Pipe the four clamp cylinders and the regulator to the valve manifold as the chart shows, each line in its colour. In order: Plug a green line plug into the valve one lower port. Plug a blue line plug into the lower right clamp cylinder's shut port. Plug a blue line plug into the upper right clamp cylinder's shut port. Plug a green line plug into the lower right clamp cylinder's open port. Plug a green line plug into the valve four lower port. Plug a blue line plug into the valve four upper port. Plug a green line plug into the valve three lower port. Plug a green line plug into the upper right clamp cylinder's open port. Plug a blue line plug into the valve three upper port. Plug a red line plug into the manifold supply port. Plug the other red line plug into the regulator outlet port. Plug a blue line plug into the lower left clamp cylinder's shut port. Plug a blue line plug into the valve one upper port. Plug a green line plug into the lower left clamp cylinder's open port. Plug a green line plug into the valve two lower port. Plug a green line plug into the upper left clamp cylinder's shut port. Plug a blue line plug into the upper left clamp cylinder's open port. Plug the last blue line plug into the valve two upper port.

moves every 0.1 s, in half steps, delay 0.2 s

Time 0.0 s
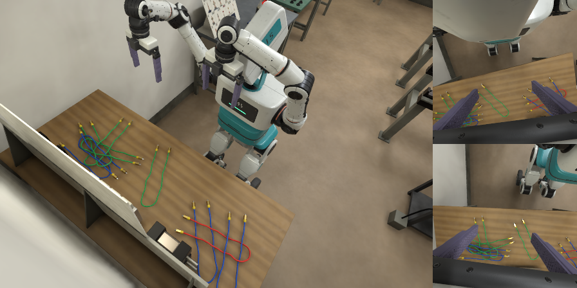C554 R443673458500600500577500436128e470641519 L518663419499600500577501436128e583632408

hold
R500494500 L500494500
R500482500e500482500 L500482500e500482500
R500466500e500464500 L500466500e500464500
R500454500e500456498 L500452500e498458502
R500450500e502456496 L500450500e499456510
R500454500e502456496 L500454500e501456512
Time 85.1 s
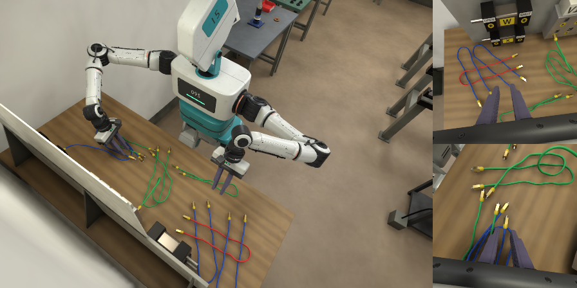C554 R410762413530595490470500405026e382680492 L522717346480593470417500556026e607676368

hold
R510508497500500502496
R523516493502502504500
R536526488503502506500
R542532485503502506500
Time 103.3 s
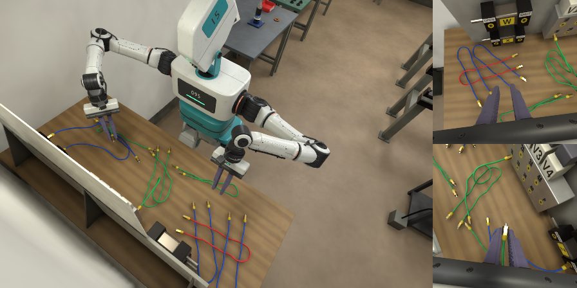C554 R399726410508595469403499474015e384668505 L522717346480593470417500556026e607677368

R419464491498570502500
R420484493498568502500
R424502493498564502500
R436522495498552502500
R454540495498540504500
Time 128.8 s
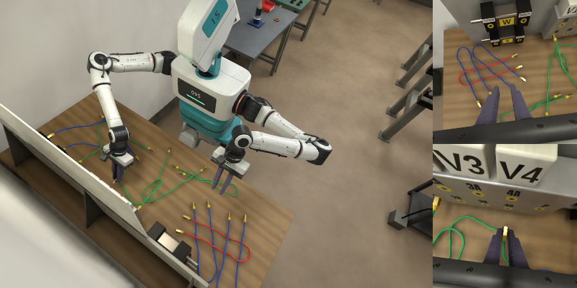C554 R410760374481594473417500556015e396665455 L522718347479593470417500556026e608674369

R493500491500502500500
R488500483
R485500474500502498500
R481500470500502498500
R481500472
R483500476
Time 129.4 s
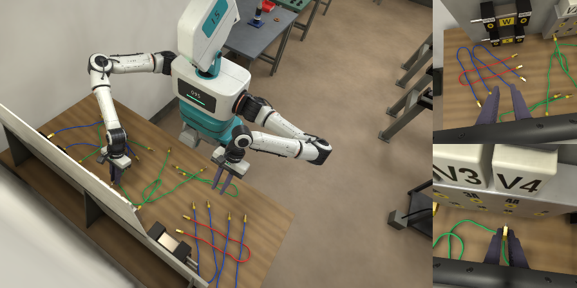C554 R407760370482595474418500557015e397667452 L522718346480593470417500556026e608674369

R484498478
R486498480
R484496480
R484496478
hold
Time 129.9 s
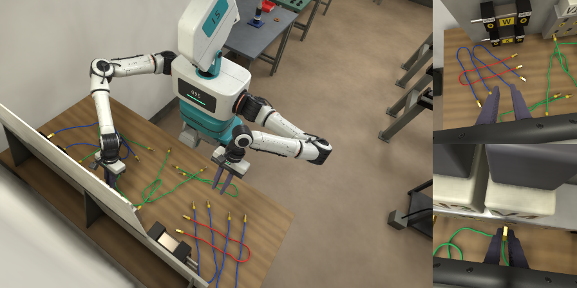C554 R404760365483595475418500557015e399670450 L522717347479593470417500556026e608674370

R489496487
R493498493
R498500500
hold
hold
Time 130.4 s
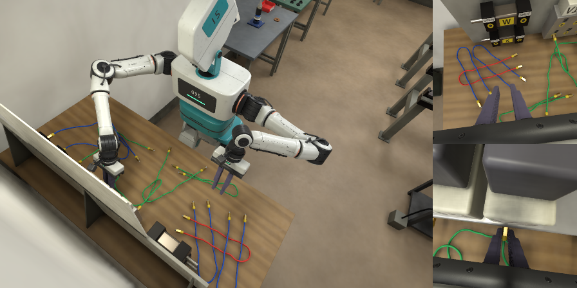C554 R403760364483595475418500557015e399670449 L522717347479593470417500556026e608674370

hold
R498500500500500500511
hold
hold
hold
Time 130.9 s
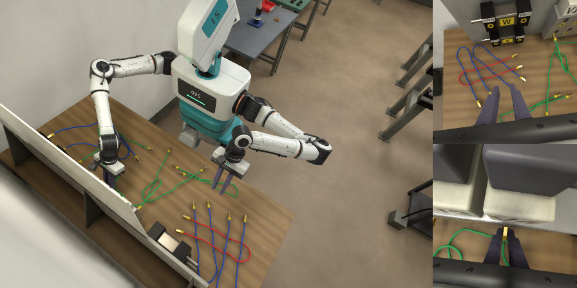C554 R403761364482595474418500557015e399670450 L522718346479593470417500556026e608674369

hold
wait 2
R500500500
hold
hold
R504496502
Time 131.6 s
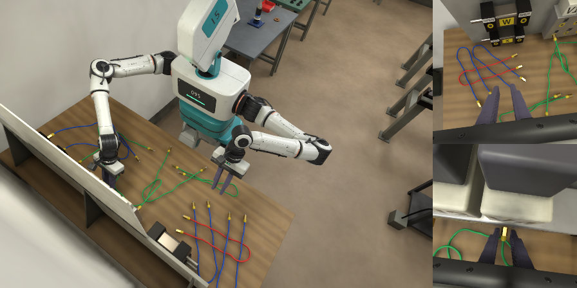C554 R403761364482595474418500557026e398670450 L522718347480593470417500556026e608674369

R507490509
R514482522
R522472535
R527464545500494500500
R530464556500482500500e482466550
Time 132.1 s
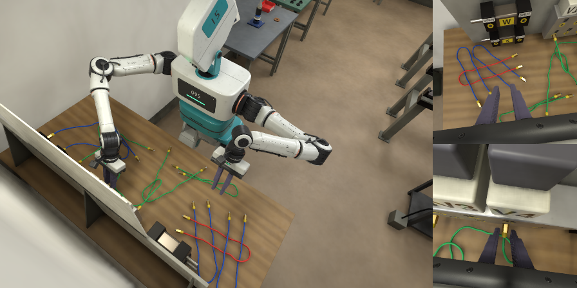C554 R406758367482595474418500557026e397666453 L522718346479593470417500556026e608674369

R527472565500468500500e477472564
R522484571502452500500
R520496573502440500500
R518504574502432498500
R515510576502428498500
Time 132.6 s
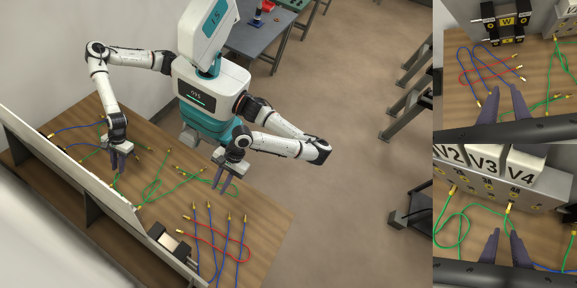C554 R412750382488594470407500536026e392660467 L522718346479593470417499556026e608675369

R515514578502428500500
R515520576502430500500e483526575
R516526574502432500500
R513528566500440500500
R510528551500454500500
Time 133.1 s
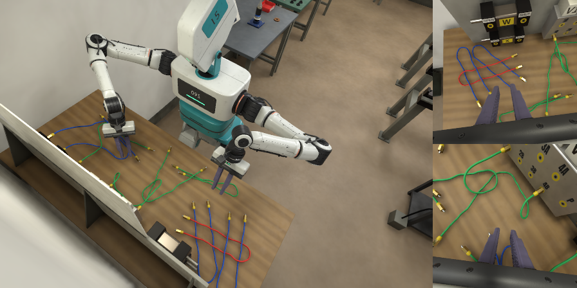C554 R416753403509595469404499470026e384668491 L522717347479593470417499556026e608675370

R506526535502468500500
R502520518502484500500
R501514508502494500500
hold
hold
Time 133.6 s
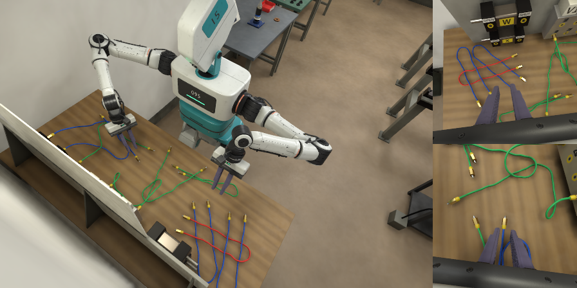C554 R419760416519595475422499437026e383674501 L522718346479593470417500556026e608675370

hold
R505510493
R510522485
R517536478498500498500
R519544476e496524465
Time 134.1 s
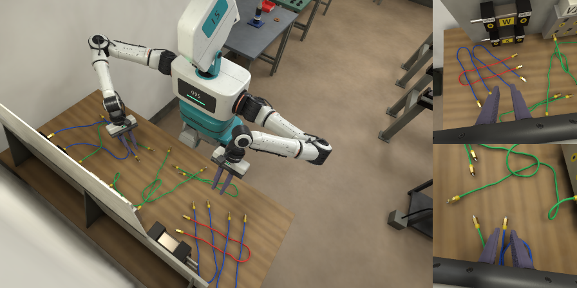C554 R420763414519595475423499436026e382674498 L522717347480593470417500556026e608675369

R514540483e497524473
R507532491
R502524496
R500514498
hold
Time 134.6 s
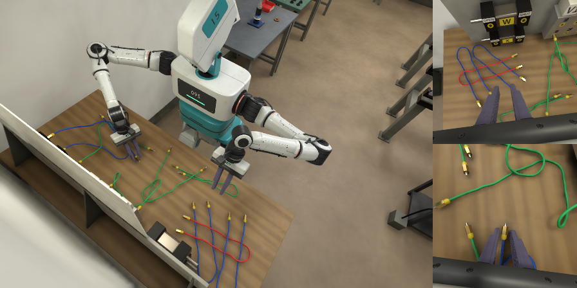C554 R423772411520595475423500436026e382679491 L522718346480593470417500556026e608675369

R500502500
R500502500500500500474
hold
R500500500
hold
hold
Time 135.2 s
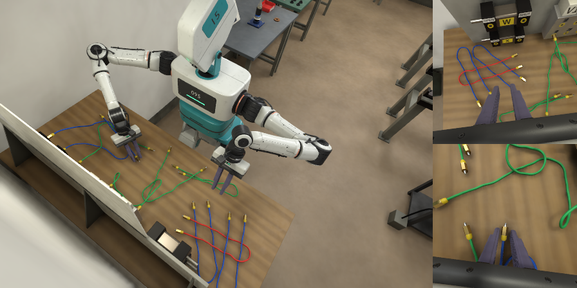C554 R423774410520595475423499436017e382680491 L522717347479593470417500556026e608675369

hold
hold
hold
R500490500
R500478500
R500458500
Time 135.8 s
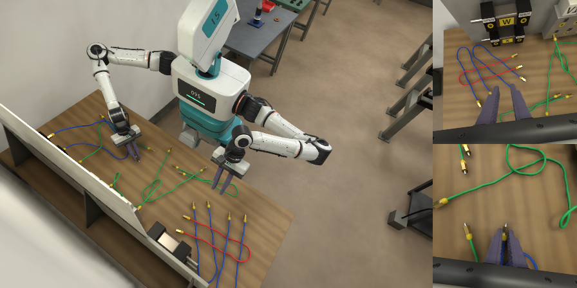C554 R423773411520595475423500436013e382679491 L522718347480593470417500556026e608675369

R500442498
R497432492500508500500
R494432481500520500500
R492442467500536500500e506468487
R487456454500550500500e510462467
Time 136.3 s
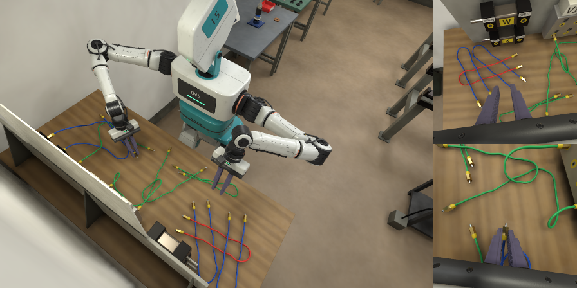C554 R422759409519594473420499440013e382674494 L522718347480593470417500556026e608675369

R482466444500562500500
R481470437500568500500
R479472437498572500500
R479474437498572500500
R481476439498570500500e530466429
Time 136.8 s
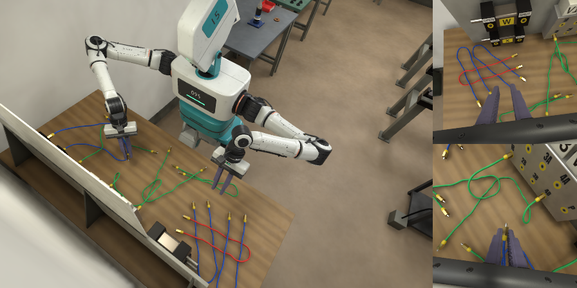C554 R418748395503595468401500490013e386665481 L522718347480593470417500556026e608675369

R480480443500568502500
R480486447500558502500
R481494454498544500500
R482502464498528500500
R485506474500514502500
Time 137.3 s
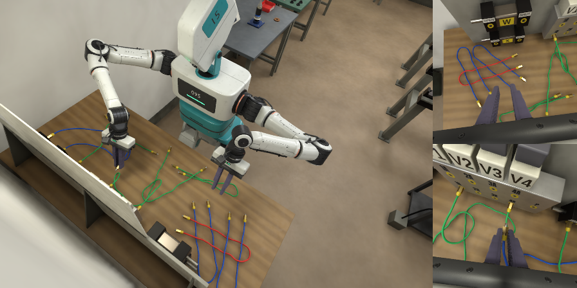C554 R413743379483595472413499549013e394659463 L522718346480593470417500556026e608674369

R490506483
R493502489
R496500496498500500500
hold
hold
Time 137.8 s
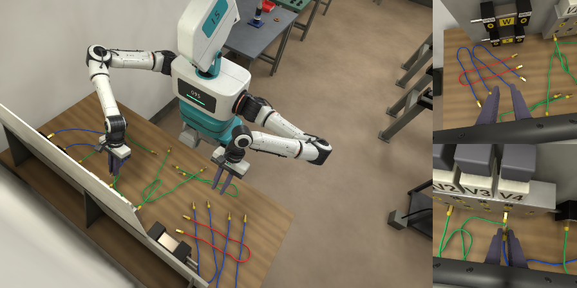C554 R410744374480594473418499557013e396660459 L522718346480593470417500556026e608674369

R495500491
R488500483500500498500
R483502476
R481502472500498498500
R483500472
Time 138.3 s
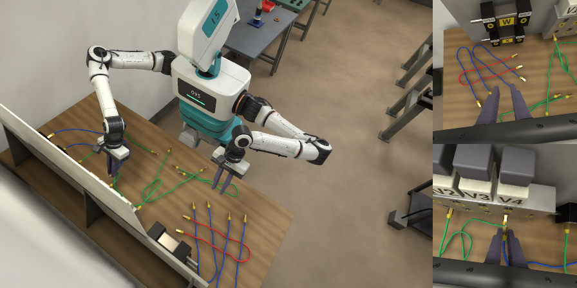C554 R408744372481594473418500557013e396661458 L522718347479593470417500556026e608674370

R485498476
R486496478
R486496480
R486496480
R486496478
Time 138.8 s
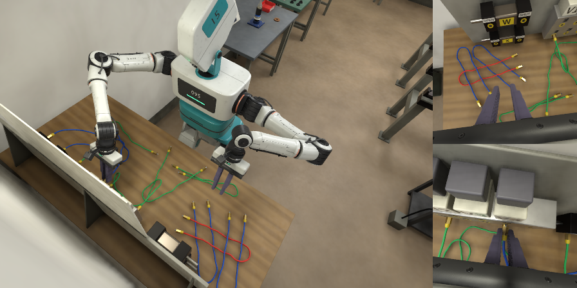C554 R404744366482595474417500556013e398664454 L522717347479593470417500556026e608674369

R486496480
hold
R495498493
R498500498
R500500500
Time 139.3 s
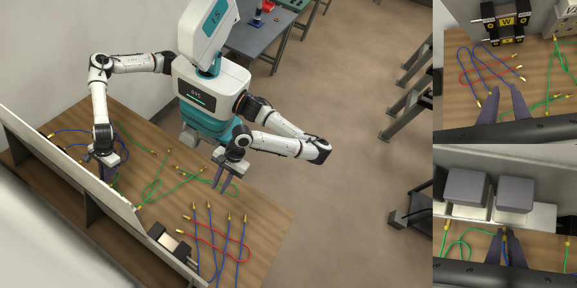C554 R403744364483595475417500556013e398665452 L522717347479593470417500556026e608674370

hold
hold
R500500500500500500513
hold
hold
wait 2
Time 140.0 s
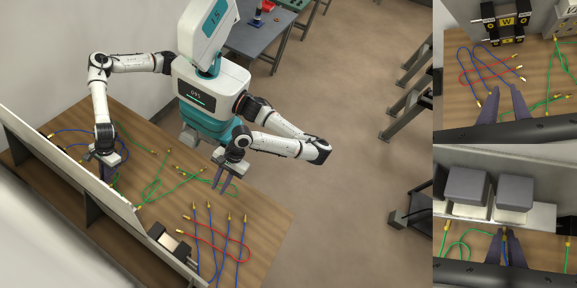C554 R403744364482595473417500556013e398664453 L522718346480593470417500556026e608674369

hold
hold
R503494506
R509488513
R517476524
R524468535500498500500e495470530
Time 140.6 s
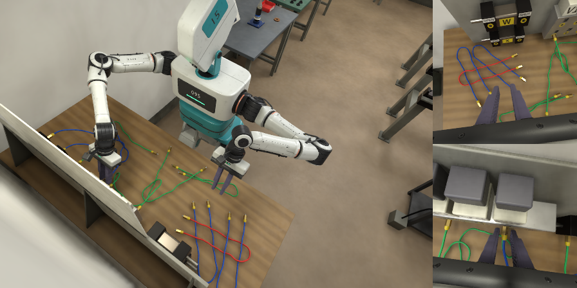C554 R404744365482595473417500556026e398664454 L522718346480593470417500556026e608674370

R531464548500490500500e491466541
R534468554500480500500
R536476558502464500500
R535486560502452498500
R537500561502442498500
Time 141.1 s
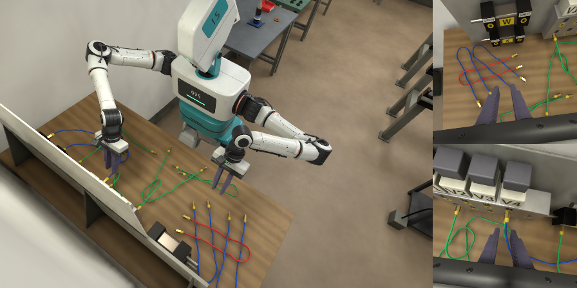C554 R412735377484594470411500547026e394657467 L522718347479593470417500556026e608675369

R537512563502434500500
R537524565502430500500
R537532565502430498500
R537542565502432498500e482532548
R537550565502432500500
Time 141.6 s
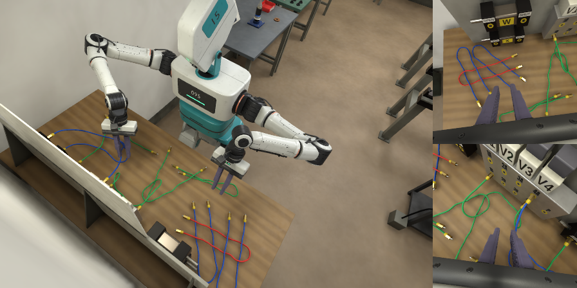C554 R421737393501594467400499495026e387662481 L522718346479593470417499556026e608675370

R535552566500430500500
R534552568500432500500
R533552566502434500500
R531552562502438500500
R525546549500450500500e497520512
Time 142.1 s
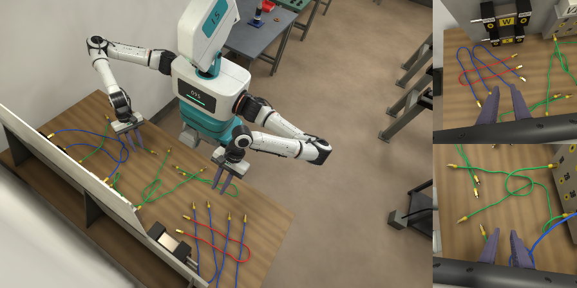C554 R431751413522595476428499431026e382674495 L522717347479593470417500556026e608675370

R518540538500462500500e500510500
R511528523500476500500e500508496
R507518511502490500500
R502510504502496500500
hold
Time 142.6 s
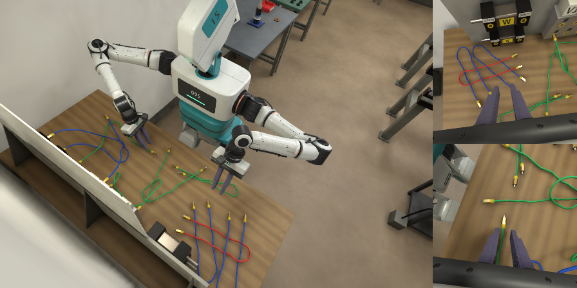C554 R437761423529595485457499409026e382677496 L522718347479593470417500556026e608675369

hold
hold
R507508495
R517516492
R525528489
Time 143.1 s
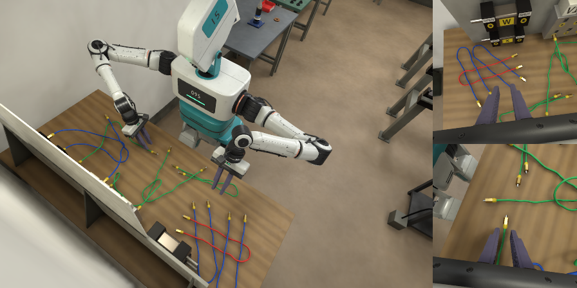C554 R437763423529595487459500409026e382678495 L522718347480593470417500556026e608675369

R528536487498500498500
R519536490
R509530495
R502520498
R500512500
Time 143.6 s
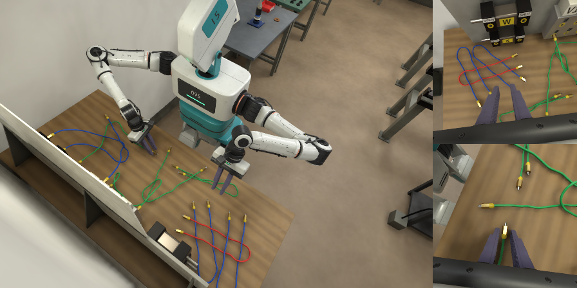C554 R443772421530595486459500409026e382681487 L522718346480593470417500556026e608675369

R500506500
R500502500
hold
R500500500500498500474
hold
hold
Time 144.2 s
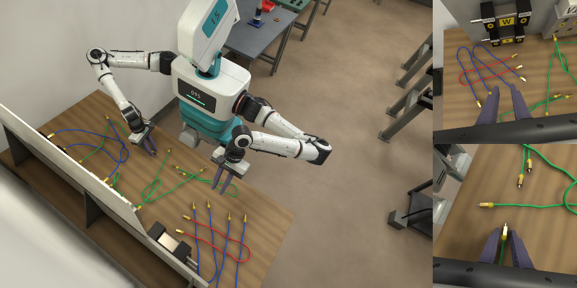C554 R443774421530594486459499409026e382682487 L522718346480593470417500556026e608675369

hold
hold
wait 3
R500490500
R500476500
R500456500500502500500
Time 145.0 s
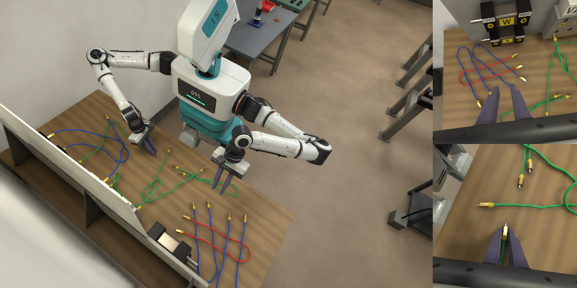C554 R443773421530594486460500408015e382682487 L522718346480593470417500556026e608675369

R500442498500504500500e503470510
R496432485500512500500
R493428473502524500500
R487434456502542500500
R483442442500556500500
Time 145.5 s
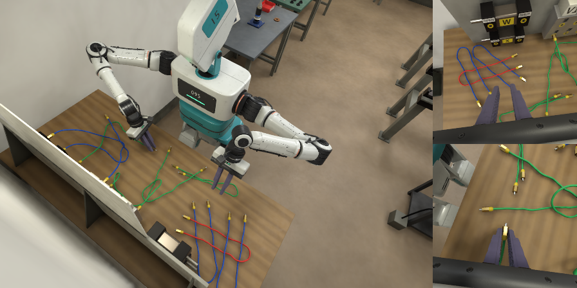C554 R442759418528595484453499412015e382675489 L522717347479593470417500556026e608674369

R478448431498566500500e511462475
R474450427498570500500e516456466
R472450424500572500500
R474452427500574500500
R474454427498574500500
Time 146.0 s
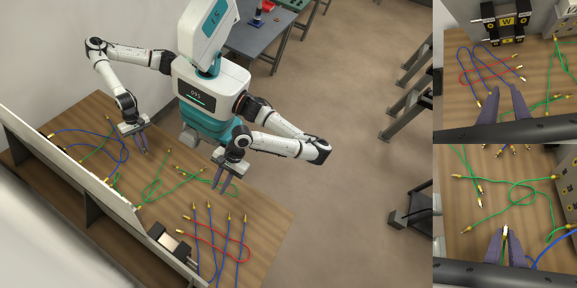C554 R437745403517595472416500446015e385666483 L522718347480593470417500556026e608675369

R472456428498572502500
R472464428500572502500e544458435
R474476431500572500500e548464433
R477496439498566500500
R480516447498556502500
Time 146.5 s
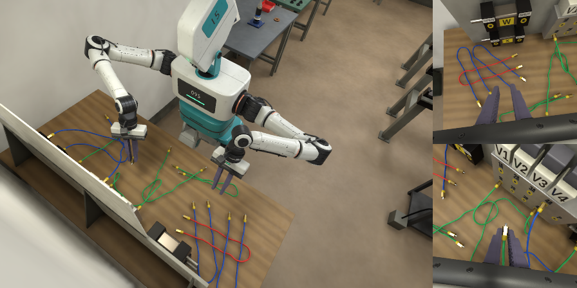C554 R429732381493595469402499519015e397654463 L522718347480593470417500556026e608675369

R484540462498542502500
R489558475498526502500
R493574487498512500500
R497584494
R495578493500500500500
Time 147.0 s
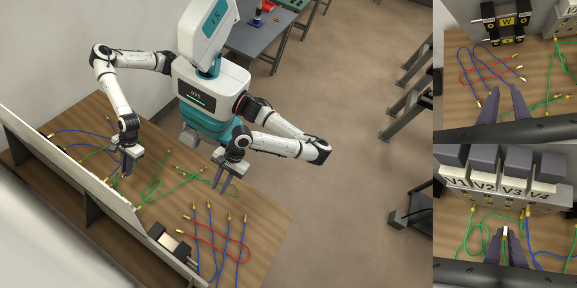C554 R425739370481594473417499556015e403656452 L522718346480593470417500556026e608675369

R493566491
R491548487e504522484
R492530485
R491512489
R495504493
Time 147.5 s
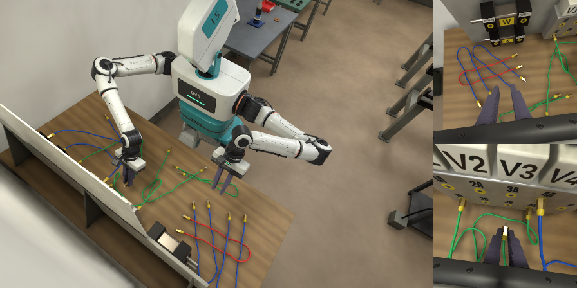C554 R423759368481595474418499557015e403665446 L522717346480593470417500556026e608675369

R498500496
R500500498
hold
hold
R495500493
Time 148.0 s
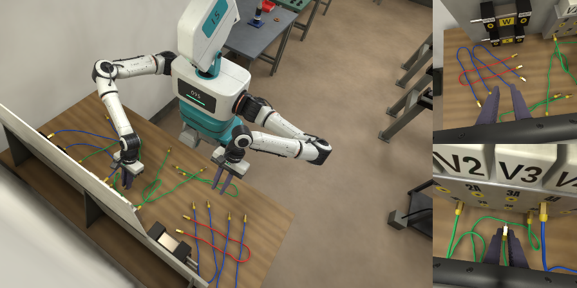C554 R422760366481594473418499557015e404667445 L522718346480593470417500556026e608675369

R488500483500500498500
R483500474
R479500469
R483500472498500500500
R485498476
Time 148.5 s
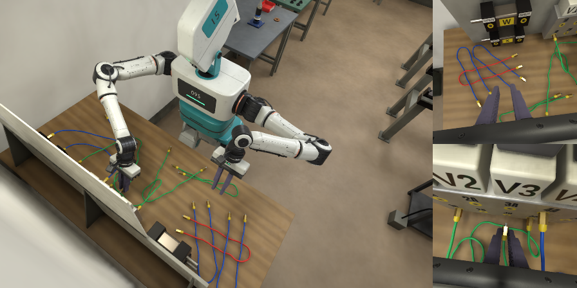C554 R418761361482595474418500557015e405669443 L522718346480593470417500556026e608675369

R486496478
R486496480
R486496480
R484496480
R484496480
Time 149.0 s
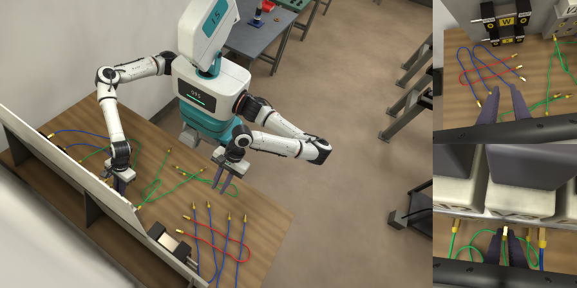C554 R416760357483595475418500557015e406672441 L522717347479593470417500556026e608675370

R489496487
R495498493
R498500500
hold
R500500500
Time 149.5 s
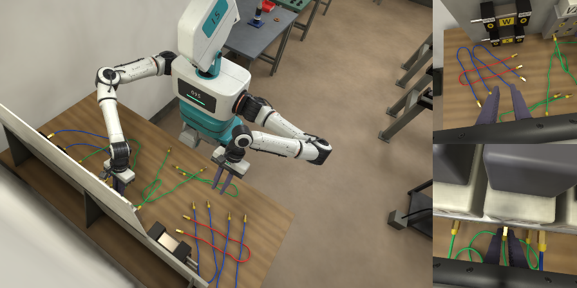C554 R415760356482595474418500557015e406672441 L522718346480593470417500556026e608675369

hold
hold
R500500500500500500511
hold
hold
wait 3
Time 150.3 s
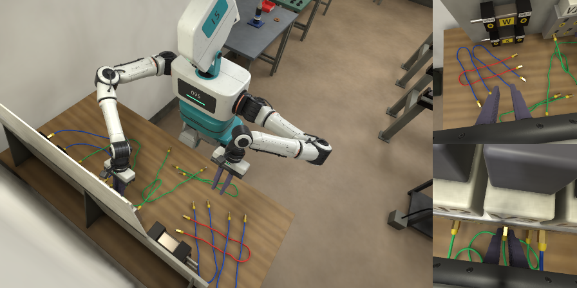C554 R415760356482595473418500557026e406671441 L522718346480593470417500556026e608675369

R500494502
R503486506
R509470513
R514454520
R517438526
R521428531
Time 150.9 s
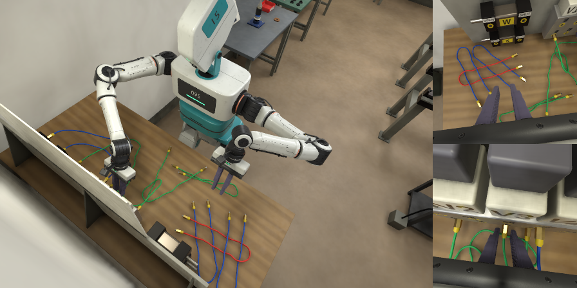C554 R416757358482595473418500557026e405669443 L522718346480593470417500556026e608675369

R524428533502496500500e497450530
R526436533502488498500e494458532
R526450533500474498500
R526466533500460500500
R529482531502446500500
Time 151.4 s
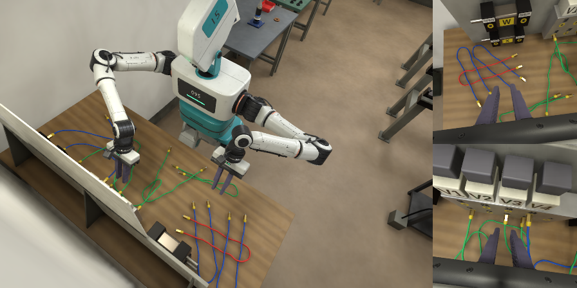C554 R422739366483595472415501553026e403657451 L522718346479593470417500556026e608674369

R531494532502434500500
R533502532502428500500
R532504534500428500500
R534508536500428498500
R532514536502426500500e479526522
